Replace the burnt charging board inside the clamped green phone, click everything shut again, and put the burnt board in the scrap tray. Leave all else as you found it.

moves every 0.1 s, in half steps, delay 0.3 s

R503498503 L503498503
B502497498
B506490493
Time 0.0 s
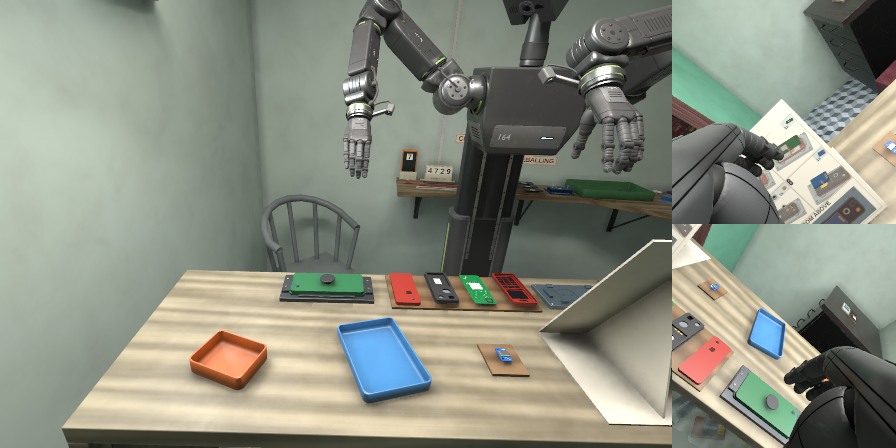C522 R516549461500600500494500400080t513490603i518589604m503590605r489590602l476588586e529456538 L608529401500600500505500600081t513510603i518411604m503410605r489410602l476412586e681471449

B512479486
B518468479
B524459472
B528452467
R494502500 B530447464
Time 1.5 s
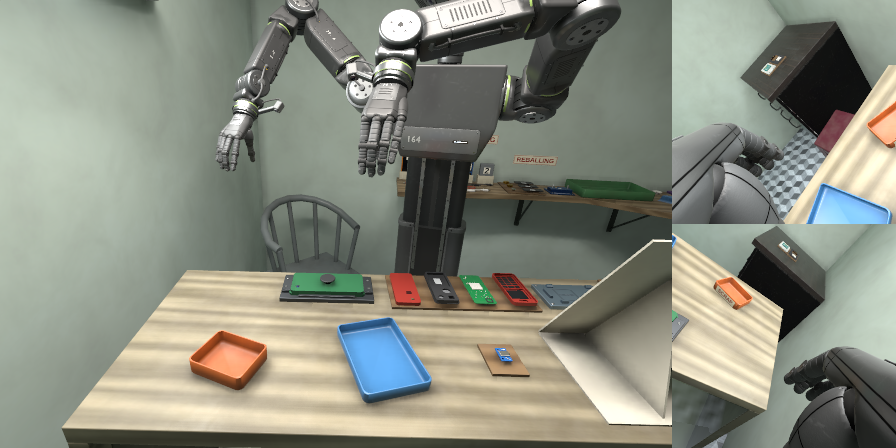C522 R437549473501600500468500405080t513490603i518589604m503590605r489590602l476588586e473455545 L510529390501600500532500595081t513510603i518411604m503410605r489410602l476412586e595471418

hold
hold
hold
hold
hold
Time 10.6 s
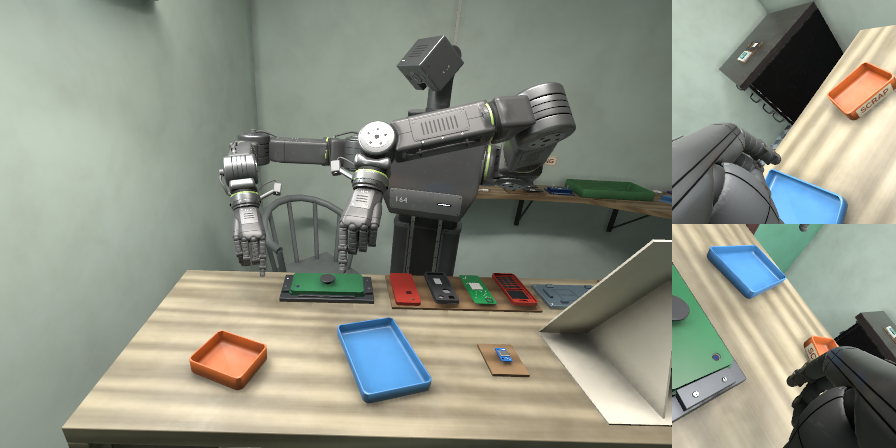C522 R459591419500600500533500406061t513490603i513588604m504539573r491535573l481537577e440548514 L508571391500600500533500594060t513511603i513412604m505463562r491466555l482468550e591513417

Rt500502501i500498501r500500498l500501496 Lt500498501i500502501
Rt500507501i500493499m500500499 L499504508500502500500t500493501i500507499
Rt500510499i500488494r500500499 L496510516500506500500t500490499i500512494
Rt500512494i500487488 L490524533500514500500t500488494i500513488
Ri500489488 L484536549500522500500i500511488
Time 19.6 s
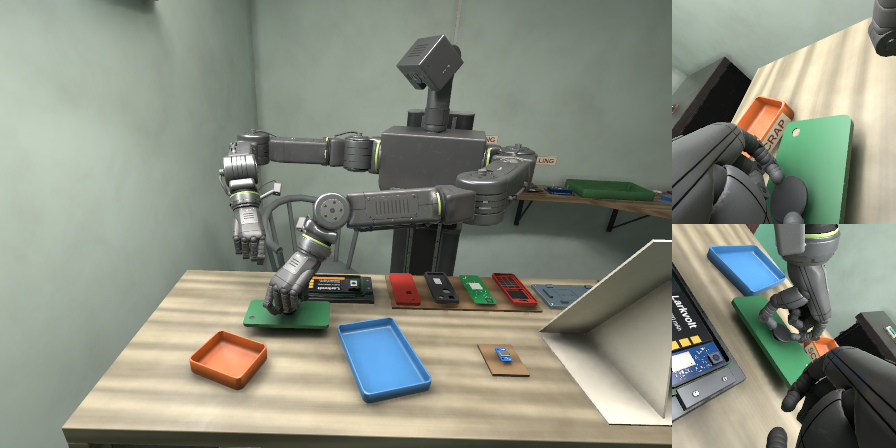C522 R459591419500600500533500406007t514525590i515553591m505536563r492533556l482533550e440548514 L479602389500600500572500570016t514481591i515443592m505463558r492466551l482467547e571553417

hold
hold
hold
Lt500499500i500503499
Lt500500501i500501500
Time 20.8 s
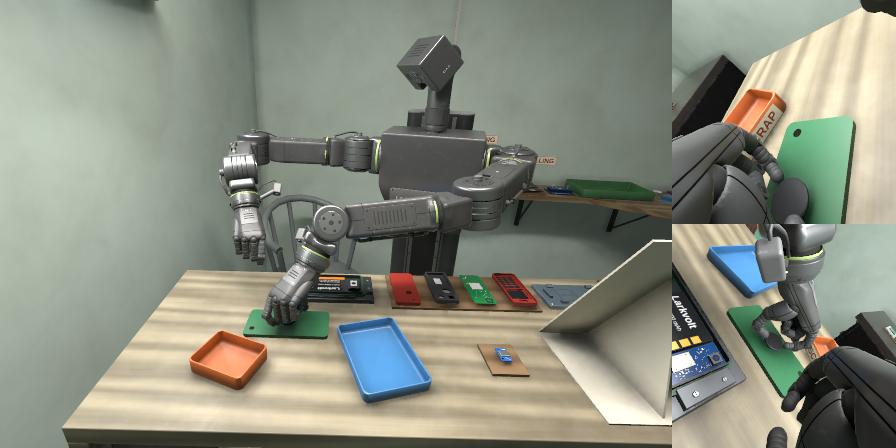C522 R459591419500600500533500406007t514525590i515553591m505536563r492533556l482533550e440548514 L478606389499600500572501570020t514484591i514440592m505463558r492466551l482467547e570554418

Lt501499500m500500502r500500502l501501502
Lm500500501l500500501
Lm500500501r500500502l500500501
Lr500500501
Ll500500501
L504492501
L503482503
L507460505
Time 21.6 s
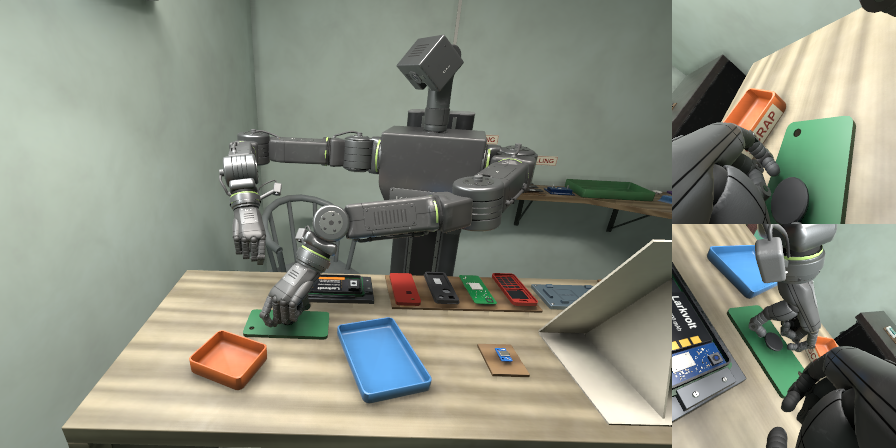C522 R459591419500600500533500406007t514525590i515553591m505536563r492533556l482533550e440548514 L478606389499600500572501570027t513488591i513434591m505463562r492466555l482468550e570554418

L511436511
L525428520500492500500
L539440534500476500500
L553462548500462500500
L564482558500454500500
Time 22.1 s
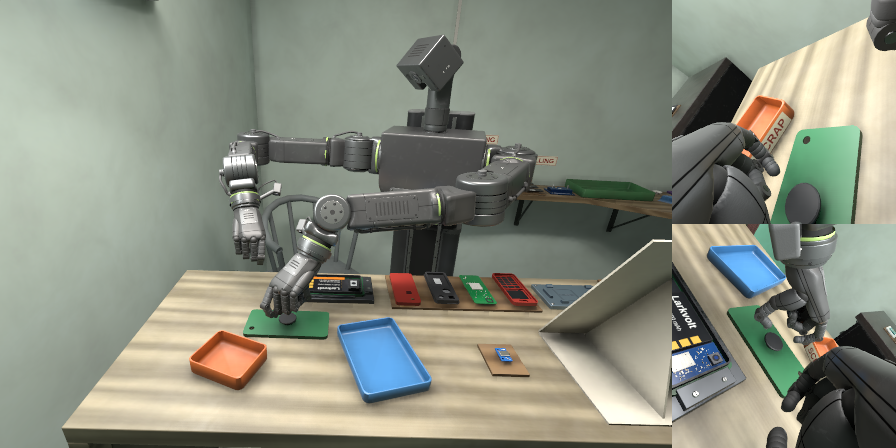C522 R459591419500600500533500406007t514525590i515553591m505536563r492533556l482533550e440548514 L480597390499600499571501570027t513488591i513434591m505463562r492466555l482468550e572550416

L570492565501452498500
L575498567501450498500e522470491
L574498570503450499500e515448501
L575498569503450499500e506422513
L576500571503450499500e496400528
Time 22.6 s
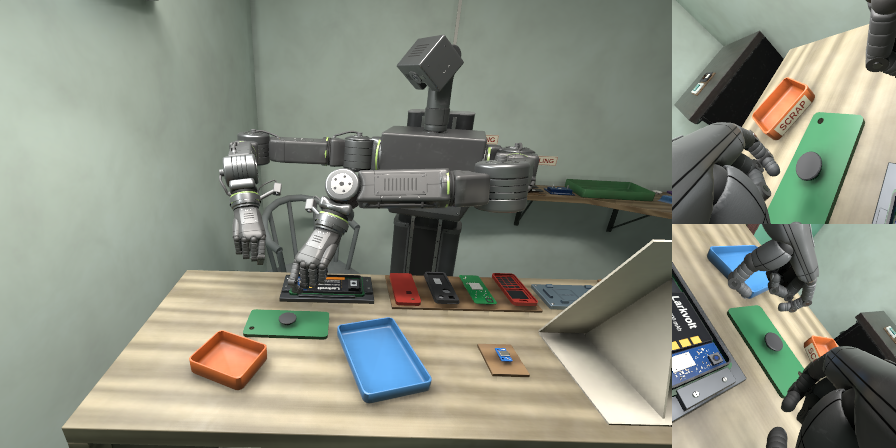C522 R459591419500600500533500406007t514525590i515553591m505536563r492533556l482533550e440548514 L491593401499600499548501588027t513488591i513434591m505463562r492466555l482467550e579543413

L577500569501450498500e489392541
L574504564501452498500e485404546
L567508555501456498500e483424545
L551516541501466498500e484456532
L532522523
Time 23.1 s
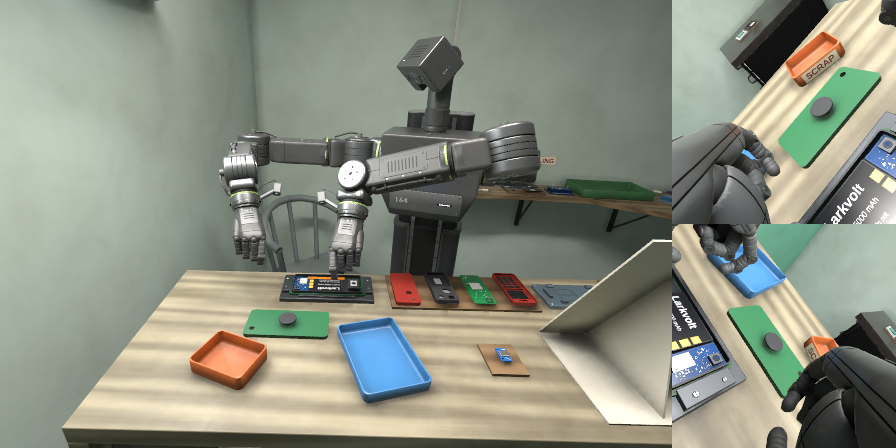C522 R459591419500600500533500406007t514525590i515553591m505536563r492533556l482533550e440548514 L505593414499600500516501599027t513488591i513434591m505463562r492466555l482467550e579524417

L517524513
L507516505
hold
hold
hold
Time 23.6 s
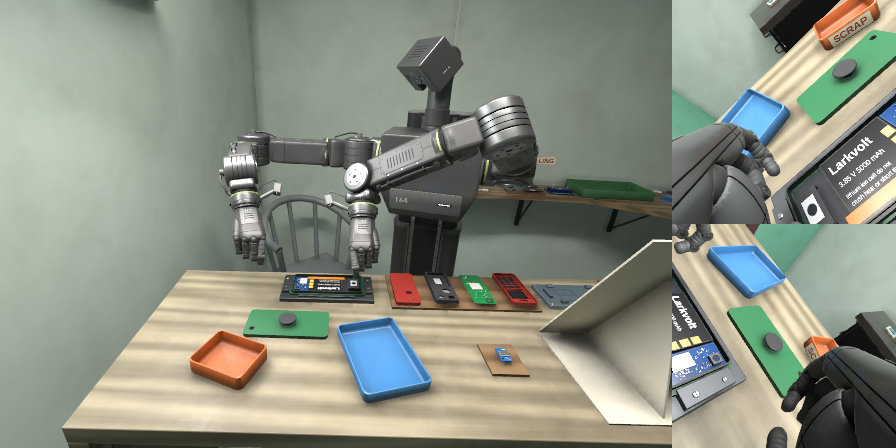C522 R459591419500600500533500406007t514525590i515553591m505536563r492533556l482533550e440548514 L512597419499600500501500600027t513488591i513434591m505463562r492466555l482467550e577520421

L502508501
L502518501501498498500
L502530501e489526494
L502534501e488532491
L501532503e490530492
L501526503e494524493
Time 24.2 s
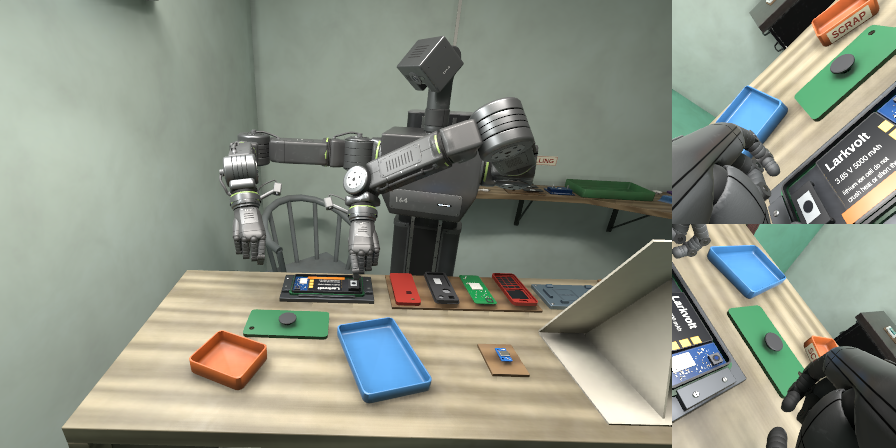C522 R459591419500600500533500406007t514525590i515553591m505536563r492533556l482533550e440548514 L512599419500600500501500600027t513488591i513434591m505463562r492466555l482467550e576521421

L503516503
L504508501
hold
hold
hold
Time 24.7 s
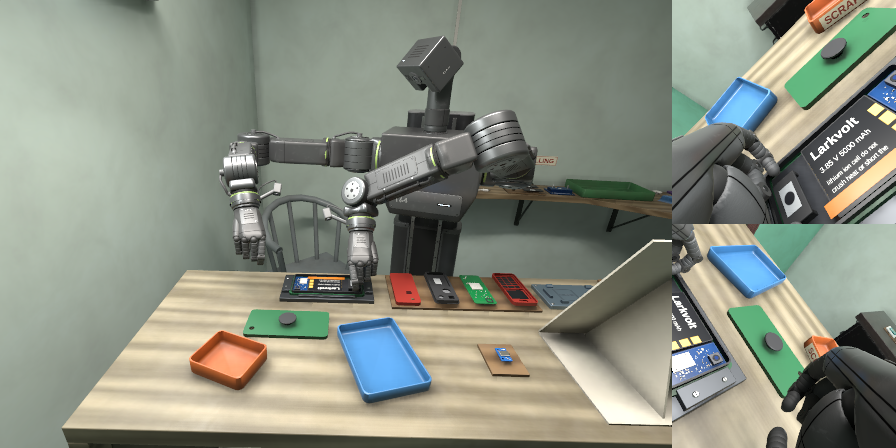C522 R459591419500600500533500406007t514525590i515553591m505536563r492533556l482533550e440548514 L511604420501600500500500600027t513488591i513434591m505463562r492466555l482467550e575526420

hold
L502500501
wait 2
Lt500495500i500505500
hold
Li500505500
Lt500501500i501505500
L504500501t500499499i500503499
Lt500498499i501504499m500500498r500500499l501499499
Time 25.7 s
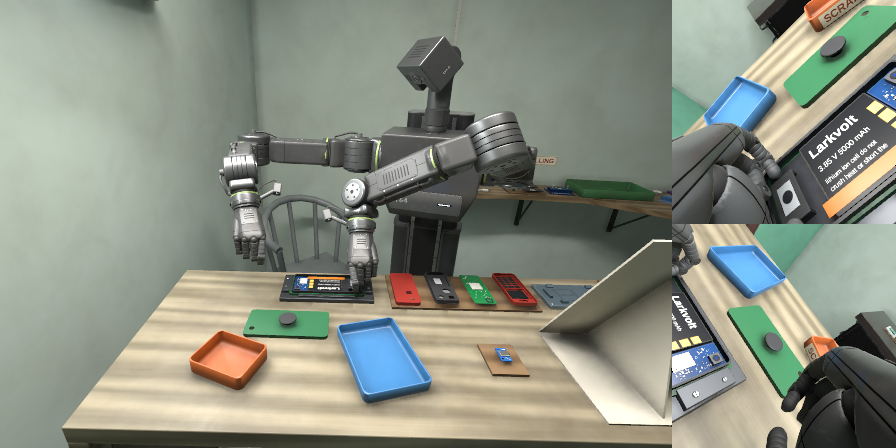C522 R459591419500600500533500406007t514525590i515553591m505536563r492533556l482533550e440548514 L512605420501600500500500600021t513484591i514438591m505463562r492466555l482467550e575526420

Lt500495499i500504499r500500498l501499498
Li501505499m500500498
L502500501r500500498
Lm500500499l500500499
hold
L502498501
hold
L502496501
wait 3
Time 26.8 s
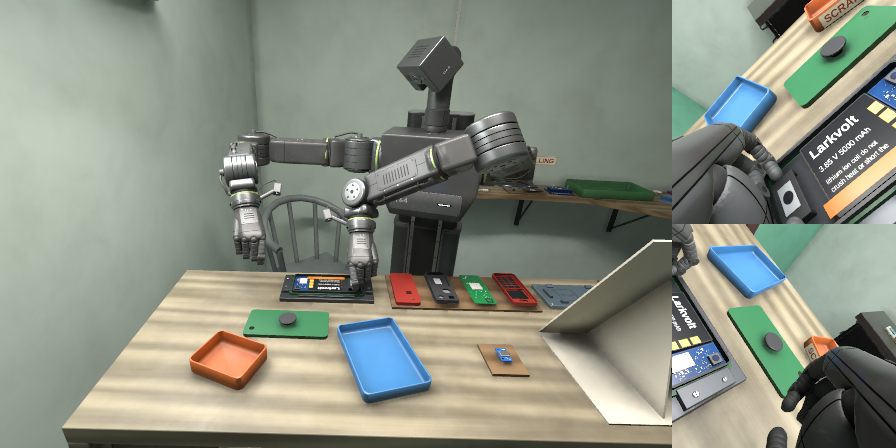C522 R459591419500600500533500406007t514525590i515553591m505536563r492533556l482533550e440548514 L512604419501600500500500600021t513484591i514439592m505463559r492466553l482467547e575526420

Lt501493498i501507498m500500499r500499499
L501496503i501508497m500500498l500500499
Lt501492498i501509497
hold
L504494501t501490497i502510496m500500499r500500499l500500499
hold
Lt501489496i502512495m500500499r500500498
L501492503
Lt501487496i502513495m500500499l500499499
hold
L502490501t501485495i502515494m500500499r500499499
Lt501484494i502516493m500500499l500500499
hold
L503496503t501483493i503517491m500499499r499500499
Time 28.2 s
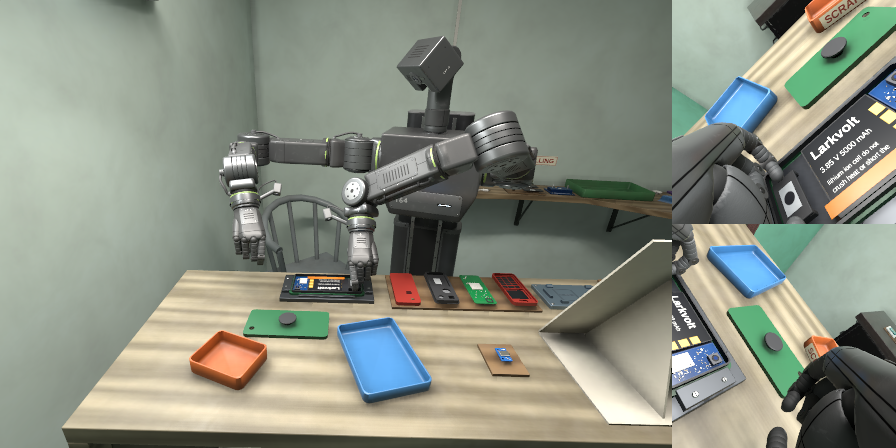C522 R459591419500600500533500406007t514525590i515553591m505536563r492533556l482533550e440548514 L512604420501600500500500600020t514484592i514439593m505463556r492465550l482466545e575525420

L504498501
Lt502481493i504518491m500500499l500499499
L504496501
Lt501480492i503519490m500500499r500499499
hold
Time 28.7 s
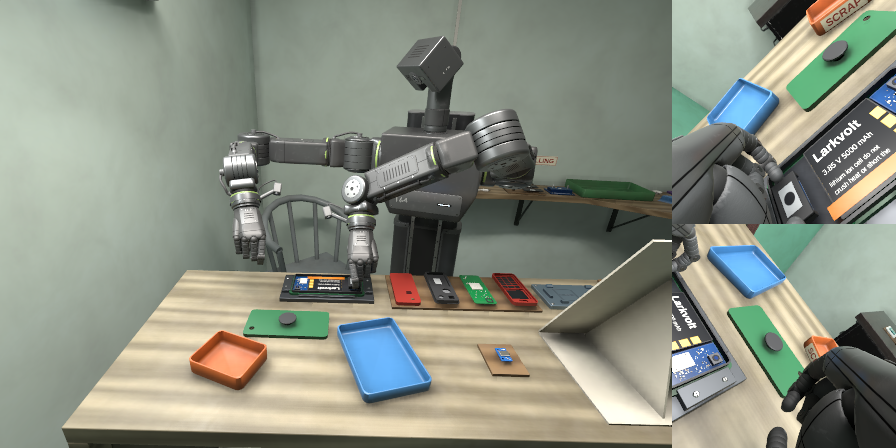C522 R459591419500600500533500406007t514525590i515553591m505536563r492533556l482533550e440548514 L512603420500600500500500600021t514484592i514439592m505462555r491465548l482466544e575525420

L502498501
hold
hold
hold
L504488501t502481493i504518491m500500499r500500499e500490504
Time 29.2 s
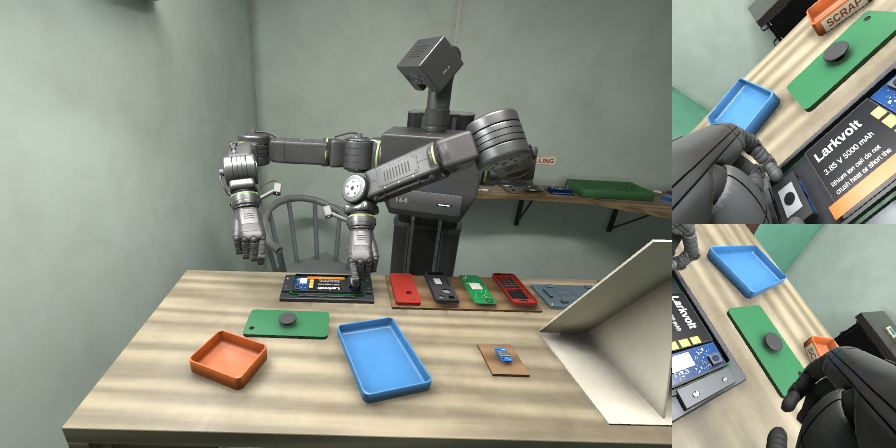C522 R459591419500600500533500406007t514525590i515553591m505536563r492533556l482533550e440548514 L512603420501600500500500600021t514484592i514439592m505462554r491464547l481465543e575525420

L506474502t502482494e506478507
L518452498500504500500t502483494i503516492e525462503
L539436493500506500500t502484494
L575440483500512500500i500515493e580438487
L606454474500518500500t501485495e602420496
L629468469500522500500e621416501
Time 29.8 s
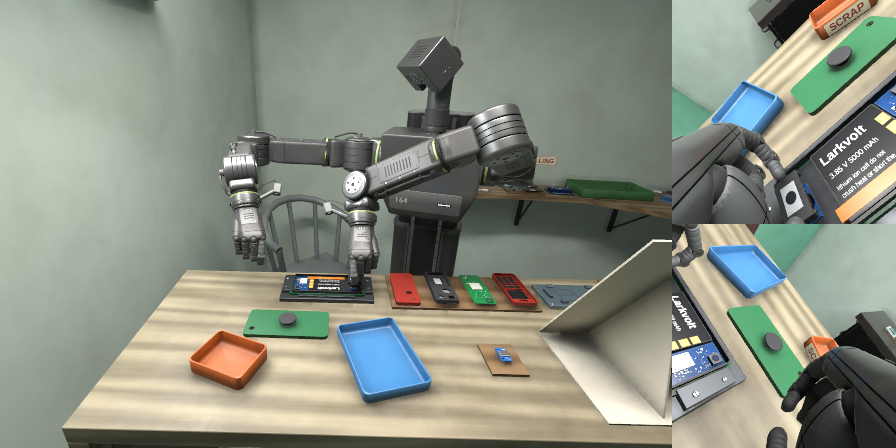C522 R459591419500600500533500406007t514525590i515553591m505536563r492533556l482533550e440549514 L513598419500600500501500600021t514484592i516439593m505462553r491464547l481465543e579520420

R504498501 L640476467500522500500e637432498
R512498502 L642478468501522498500e652456493
R525500501498504499500 L642480468501522498500e663478493
R551500500498510499500 L642480468501522498500e673492501
R577502501498514499500 L642480468501522498500e684502511
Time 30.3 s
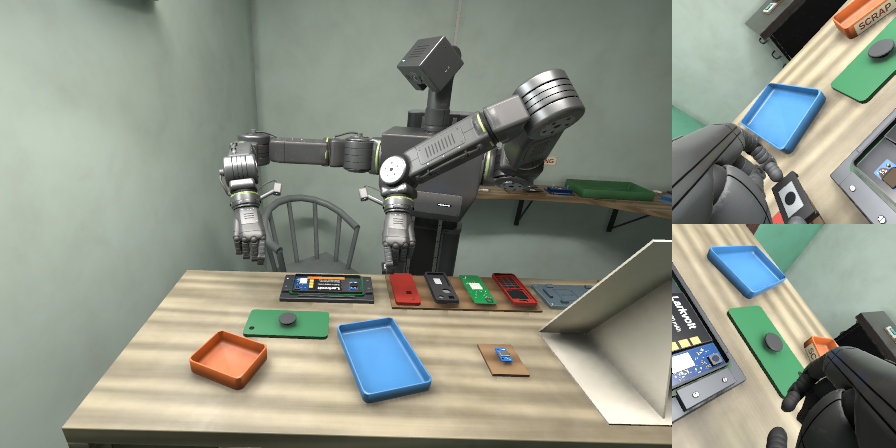C522 R459591419500600500533500406007t514525590i515553591m505536563r492533556l482533550e440548514 L534590414500600499514501599021t515484592i514440592m505462553r491464547l481465543e603505419

R604502503498520499500 L642480468501524498500e696532518
R621504503497524501500 L642480468500524500500e711574524
R634504501497526501500 L642482468500524500500t500485495i503514494e716610538
R639504501498526499500 L642482468500522500500e706634560
R640504501496528499500 L642482468501522498500e687648583
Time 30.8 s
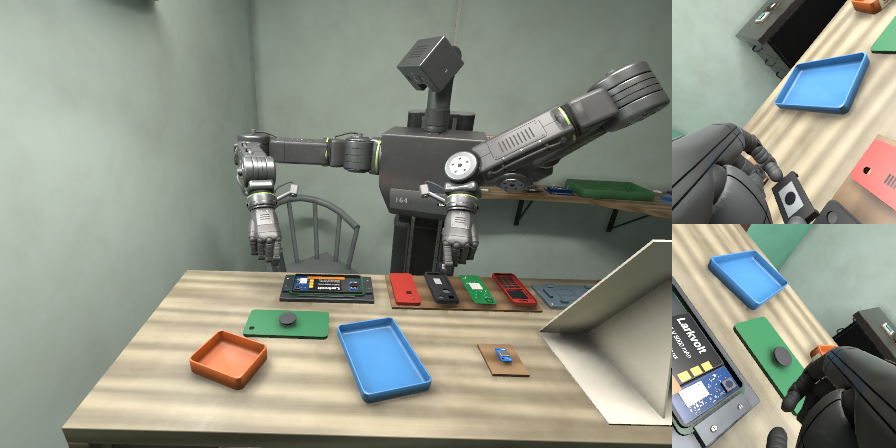C522 R472591419500600499525499403007t514525590i515553591m505536563r492533556l482533550e440548511 L563586407500600500530500595021t515484592i514440592m505462553r491464547l481465543e642508421

R636506502496528499500 L642482468501522498500e661644605
R621512503496524499500 L640482467501524498500e629648612
R597520502497520497500 L638482468500524500500
R561528502499512497500 L628482471500522500500
R531530503 L614484475498518499500
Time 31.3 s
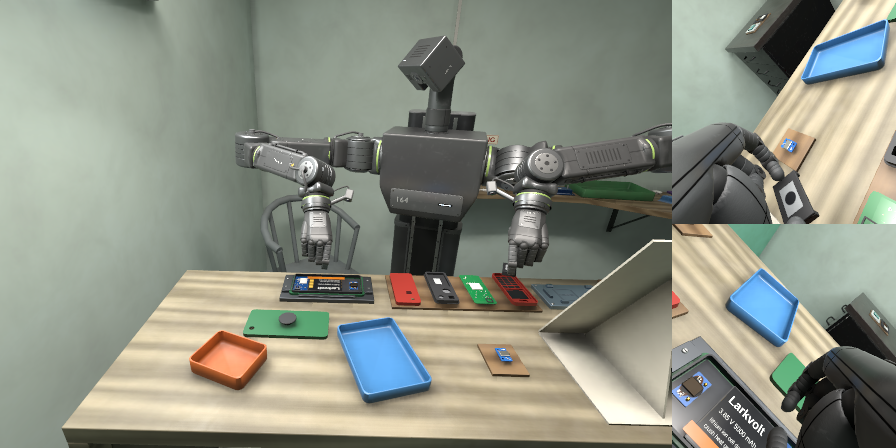C522 R500593419499600498507498400007t514525590i515553591m505536563r492533556l482533550e443546493 L591582400500600500545500589021t514484592i515439592m505462553r491464547l481465543e679537437

R509522504 L586486481499514497500
L558490488499510497500
R499504502 L533494493
hold
hold
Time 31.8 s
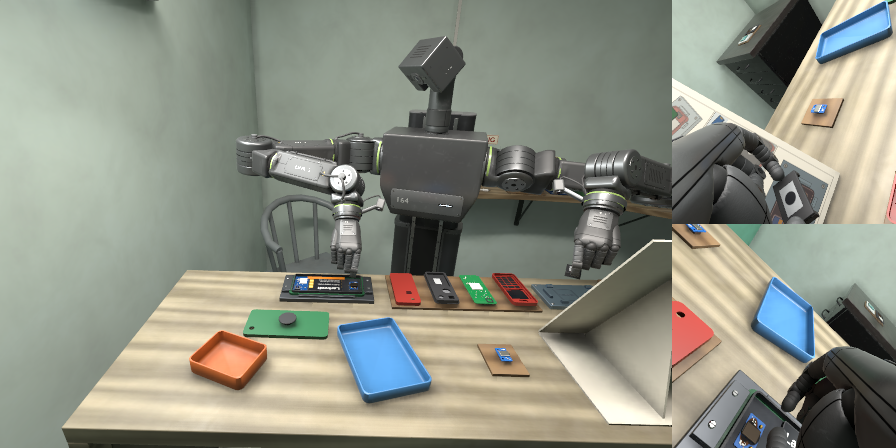C522 R510598419500600497500497400007t514525590i515553591m505537563r492533556l482533550e446548485 L614579394499600500557501582021t514484592i515439592m505462553r491464547l481465543e688556453

hold
hold
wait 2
R497498503 L499498504
R495500502 L497496503
hold
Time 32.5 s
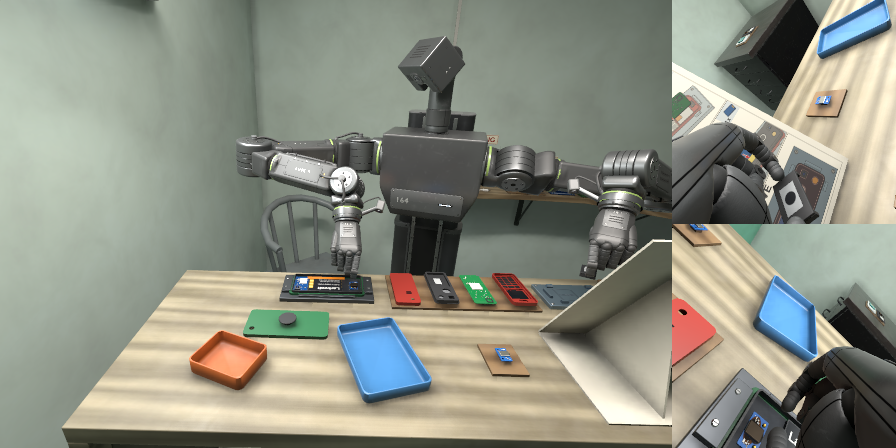C522 R510598419500600497500497400007t514525590i515553591m505536563r492533556l482533550e446548485 L617578393500600500558500581021t514484592i515439592m505462553r491464547l481465543e689557454

hold
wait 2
R504506501
R507516503500502500500
R510526502
R510532502
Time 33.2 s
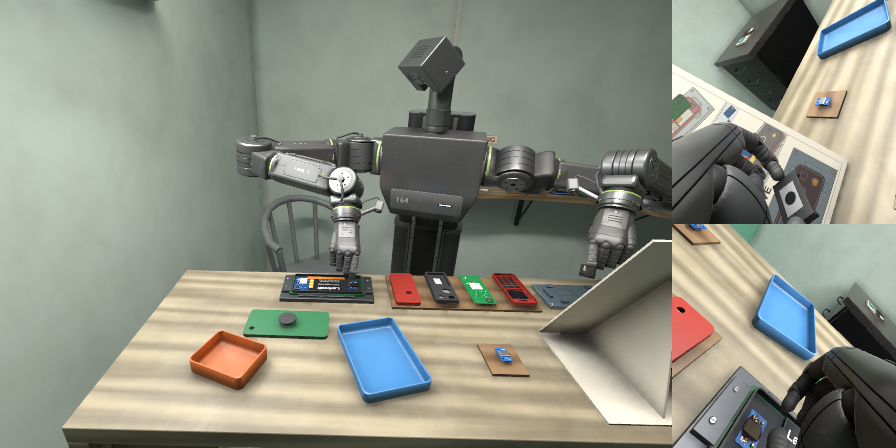C522 R509598419500600497500497400007t514525590i515553591m505536563r492533556l482533550e446548486 L617578393500600500558500581021t514484592i515439592m505462553r491464547l481465543e689557454

R506532502
R503528503
hold
R499508502 Lt502485495
Rt500501500
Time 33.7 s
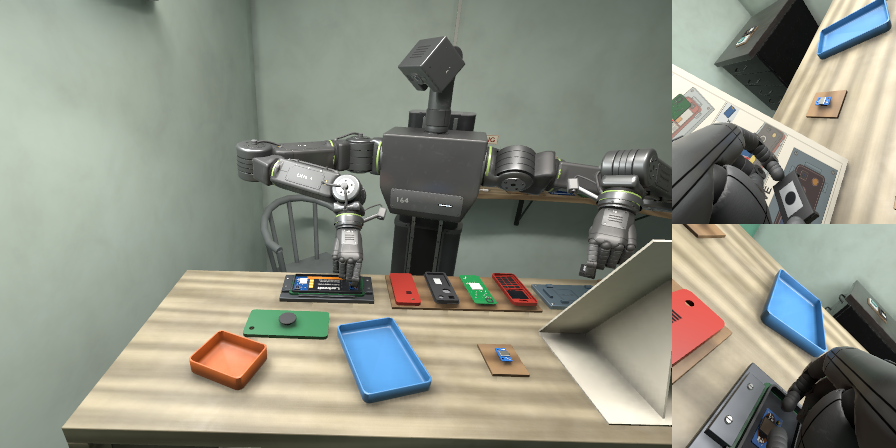C522 R511604419500600497499497400007t514525590i515553591m505537563r492533556l482533550e446552484 L617578393500600500558500581021t514484592i515439592m505462553r491464547l481465543e689557454

R499502502
hold
hold
Rt500504500i500495500
hold
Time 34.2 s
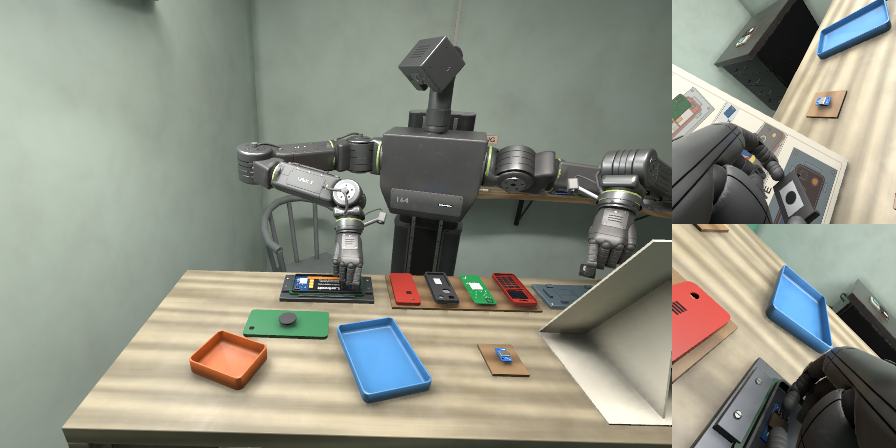C522 R511605419500600498499498400006t514526590i515553591m505537563r492533556l482533550e447552483 L617578393500600500558500581021t515484592i515440592m505462553r491464547l481465543e689557454

Ri500495500
Rt500498500i500495500
Rt500499499i500499499
Rt501502498i501498498m500500499r500501499
Rt501505498i501498498m500500497r500500497l501500498
Rt501505498i501496498
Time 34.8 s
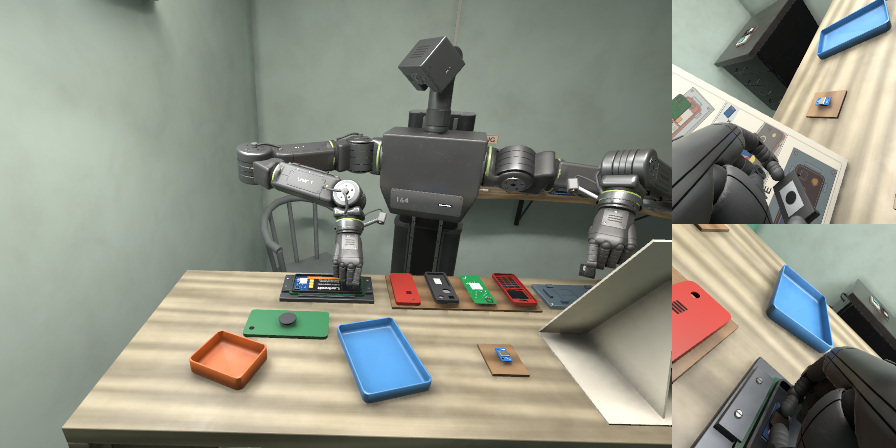C522 R511605419500600497499497400002t514527591i515548592m505536563r492533556l482533550e447552484 L617578393500600500558500581021t515484592i515440592m505462553r491464547l481465543e689557454

Rm500500497r500500497
R499496502i500495498m500500497l501500498
R499494502r500500498e501490498
R499490502t501505498m500500497r500500498l500500498
R499486502
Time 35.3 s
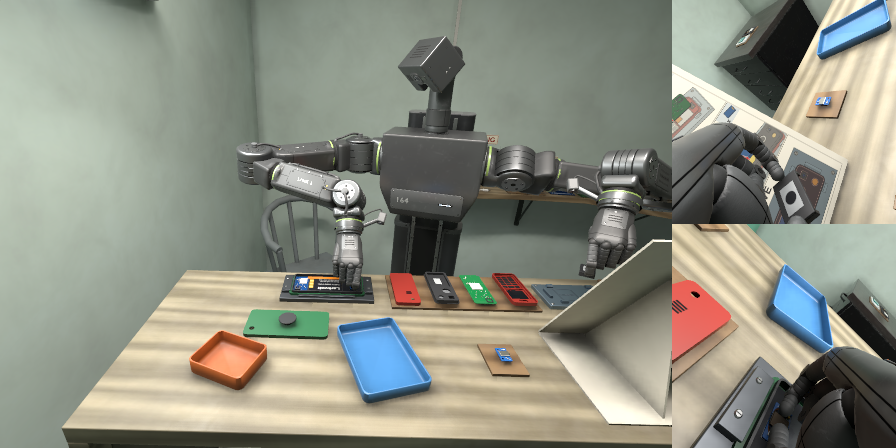C522 R511605419500600497499497400002t515528590i516548591m505537559r492534552l482533548e446552484 L617578393500600500558500581021t515484592i515440592m505462553r491464547l481465543e689557454

R499482502m500500497r500500498l500500498
R499476502
R501472503
R501470503m500501499r500501498l500501499
R500472504
